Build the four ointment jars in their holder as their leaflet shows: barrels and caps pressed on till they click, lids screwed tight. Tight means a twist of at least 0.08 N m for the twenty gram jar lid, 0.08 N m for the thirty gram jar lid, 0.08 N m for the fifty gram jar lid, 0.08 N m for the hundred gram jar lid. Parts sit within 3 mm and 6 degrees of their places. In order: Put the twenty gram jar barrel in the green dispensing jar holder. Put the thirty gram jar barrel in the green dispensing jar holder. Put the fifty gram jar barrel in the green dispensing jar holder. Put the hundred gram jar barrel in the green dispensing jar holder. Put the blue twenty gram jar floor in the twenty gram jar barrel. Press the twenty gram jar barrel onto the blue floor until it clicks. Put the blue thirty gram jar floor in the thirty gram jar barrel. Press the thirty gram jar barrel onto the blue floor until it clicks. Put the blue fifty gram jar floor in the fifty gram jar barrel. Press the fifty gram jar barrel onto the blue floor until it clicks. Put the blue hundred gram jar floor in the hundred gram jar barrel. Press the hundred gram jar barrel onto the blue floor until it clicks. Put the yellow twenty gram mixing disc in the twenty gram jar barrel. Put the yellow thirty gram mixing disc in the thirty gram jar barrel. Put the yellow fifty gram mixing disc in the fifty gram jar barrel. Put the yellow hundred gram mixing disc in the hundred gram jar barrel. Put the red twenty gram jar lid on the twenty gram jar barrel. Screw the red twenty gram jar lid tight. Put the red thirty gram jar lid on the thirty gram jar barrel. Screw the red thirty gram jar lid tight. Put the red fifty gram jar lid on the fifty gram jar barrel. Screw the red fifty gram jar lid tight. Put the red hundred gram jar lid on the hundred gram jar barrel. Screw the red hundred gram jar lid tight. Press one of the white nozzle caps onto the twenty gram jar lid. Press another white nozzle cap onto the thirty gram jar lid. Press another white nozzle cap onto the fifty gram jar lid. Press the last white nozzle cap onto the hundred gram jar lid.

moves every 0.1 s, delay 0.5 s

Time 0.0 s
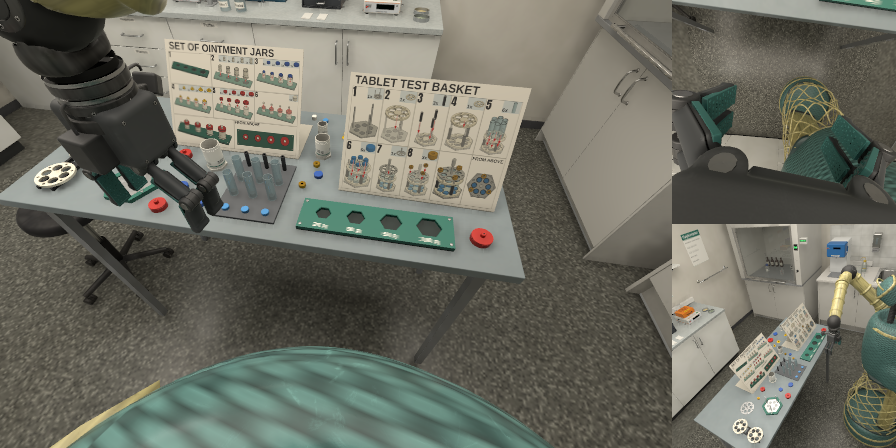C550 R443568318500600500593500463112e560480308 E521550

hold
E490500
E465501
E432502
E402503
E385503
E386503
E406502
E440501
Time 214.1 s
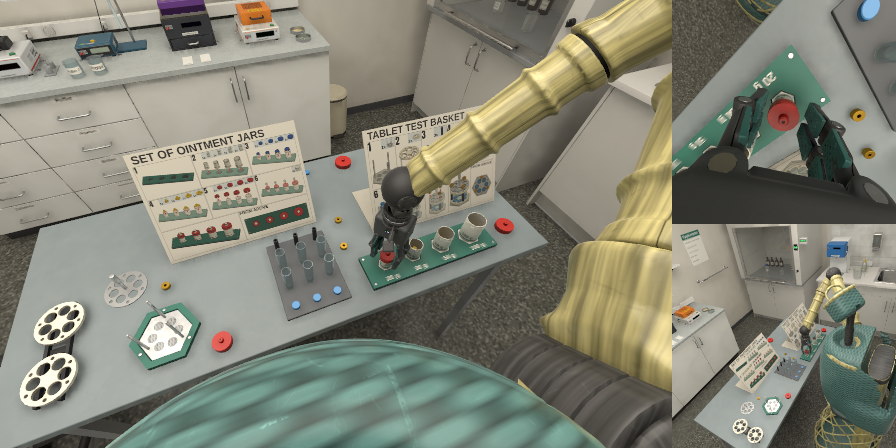C551 R531660358500600500406500533050e610511352 E480551

hold
hold
R500500500500500500460
R499500500500500500460
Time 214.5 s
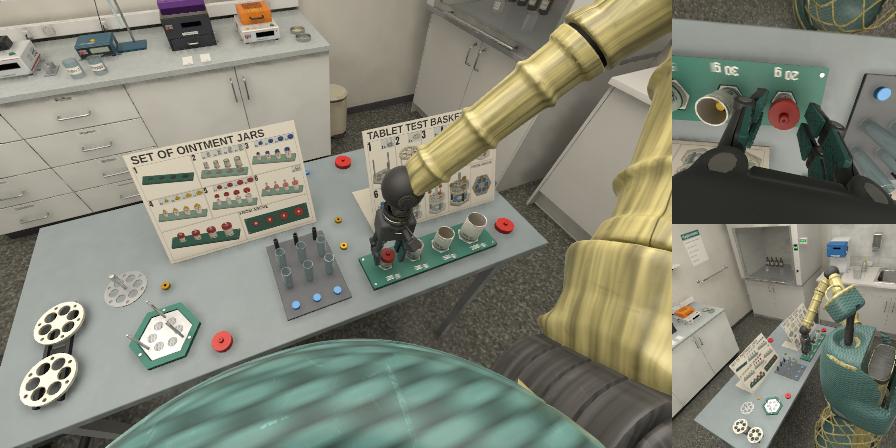C551 R531660358500600500405500469050e605507353 E480551

R499500500500500500460
R499499500500500500490
R499500500500504500490e505503500
R499500500500521500490e508507500
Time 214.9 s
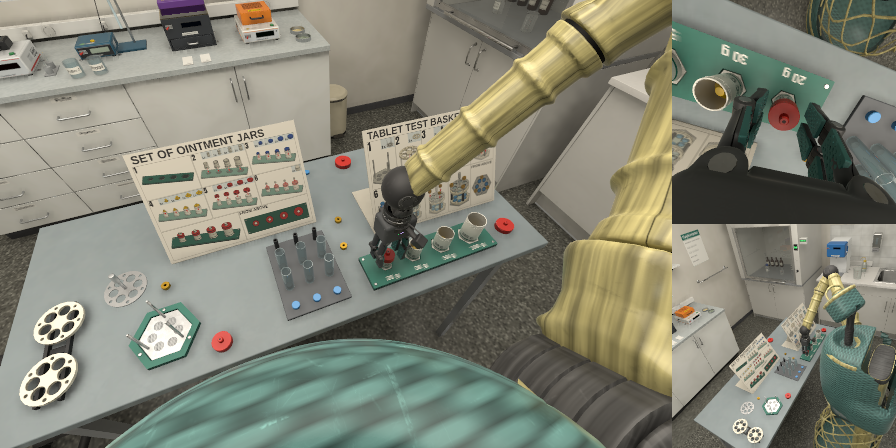C551 R531660358500600500408500461036e604506353 E480551

R499501500500540500500e512509500
R499501499500549500500
R499502499501551500500e513511500
R499502499501550500500
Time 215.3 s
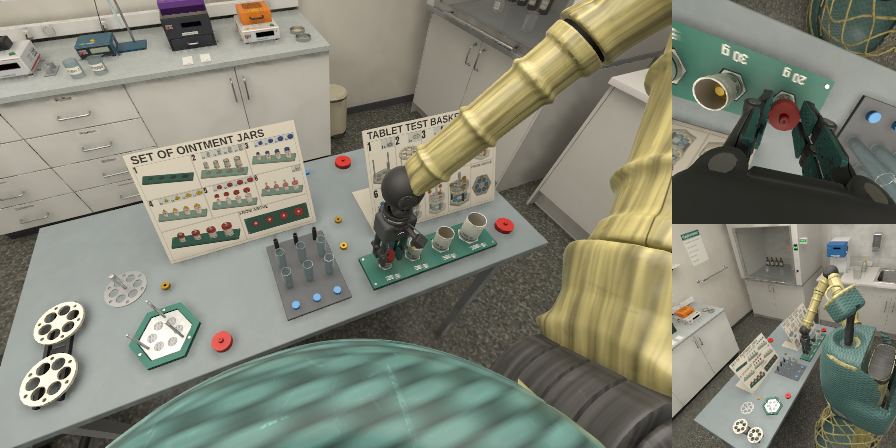C551 R531660358500600500405500467036e605507353 E480551

R499502500500550501500e513513499
R499502500500551501500e514514499
R499502500500551500500
R499502500500550500500e512513499
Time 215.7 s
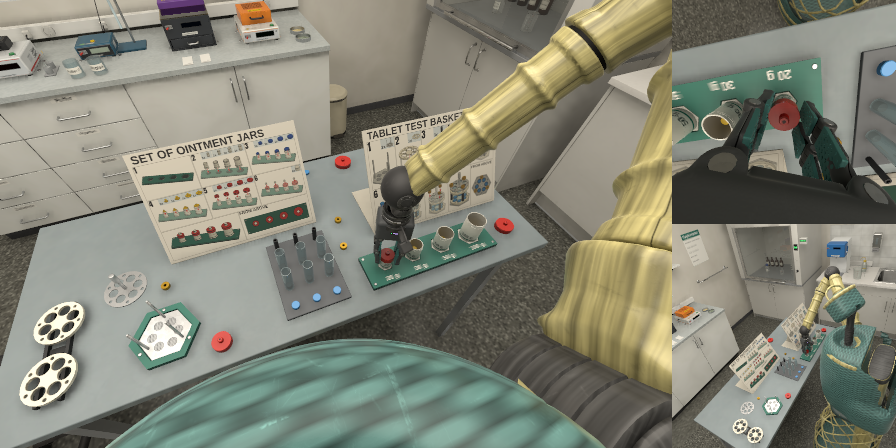C551 R531660358501600500405501530036e609511353 E480551

R499502500500550500500
R499502499501551501500e512514499
R499503500501551500500
R499503500500551500500e510514500
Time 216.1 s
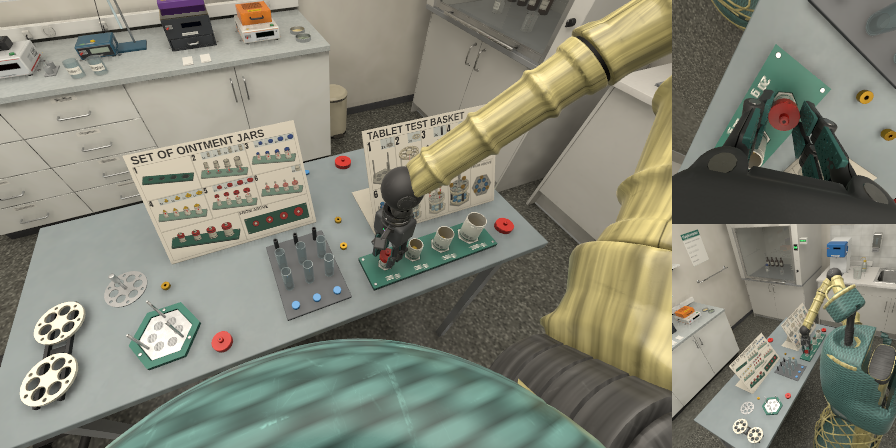C551 R531660358501600500452500588036e613515352 E480551

R499503500500550500500
R499503500500550501500e511514498
R499503500500551500500e510514499
R499503500500551500500
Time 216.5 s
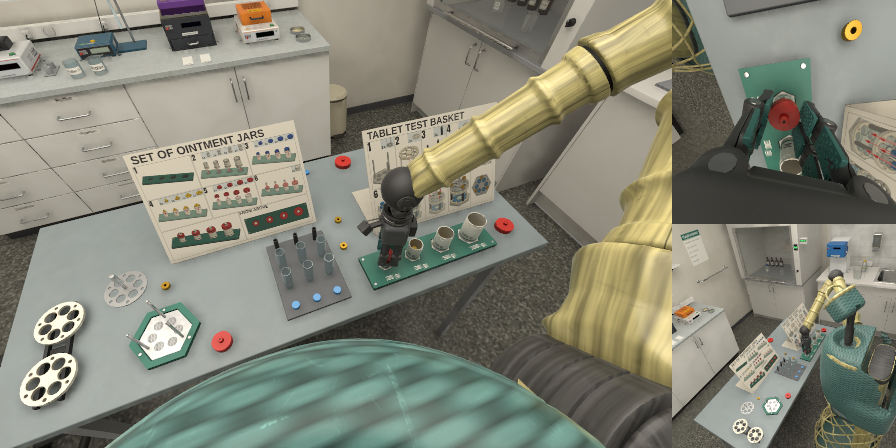C551 R531660358501600500527500596036e618520352 E480551

R499503500500547500500e508512499
R499503500500530500500
hold
R499502499
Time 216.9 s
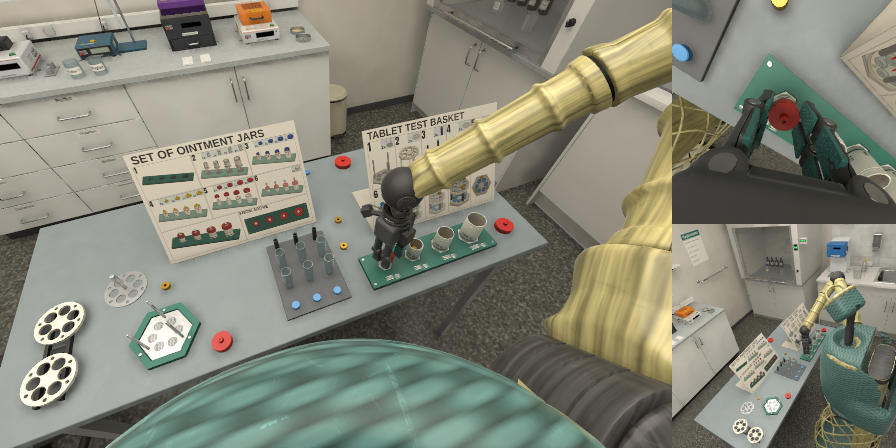C551 R531660358501600500591500542036e623525351 E480551

R499502499500502500500
hold
hold
R499501499500502500518
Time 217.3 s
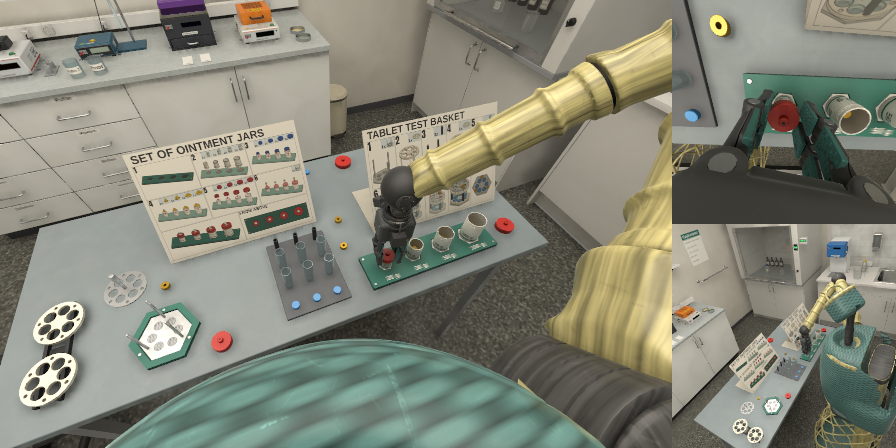C551 R531660358500600500600500510036e625527350 E480551

R499500499
hold
hold
hold
hold
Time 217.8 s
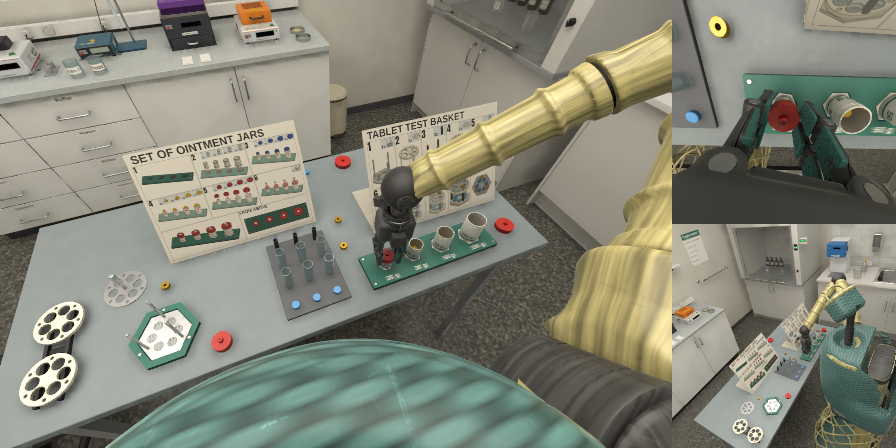C551 R531660358500600500600500509038e625527350 E480551

R500497500
R499494500
R497489499500499500500
R495484498500498500500
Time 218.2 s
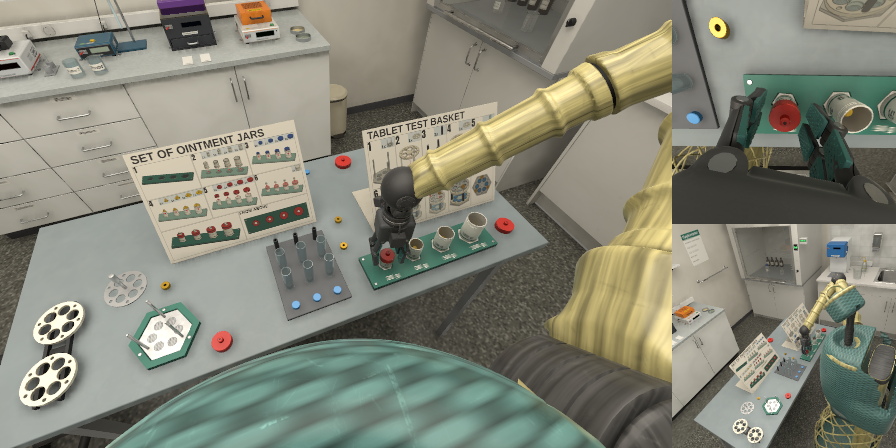C551 R531660358500600500600500508054e625527350 E480551

R489480497500495500500
R481479496500492500500e488487504
R471480494500489500500e476485511
R463483492500486500500e464481516
